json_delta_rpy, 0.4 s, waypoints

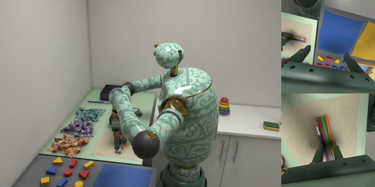R 371 52 30, 1 0 -100, -100 -1 -1, 28. L 329 296 203, 0 0 -100, -1 100 0, 110. Base. Camera 110 1235 857, 13 -91 -40, -99 -15 3

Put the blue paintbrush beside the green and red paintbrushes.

{"right": {"position": {"x": 3.8, "y": -7.6, "z": 47.6}, "rotation": {"roll": -0.4, "pitch": 0.0, "yaw": 1.1}}, "left": {"position": {"x": -0.1, "y": -0.2, "z": 0.2}}, "base": {"forward": 0.1, "left": -0.1, "turn_left": 0.0}}
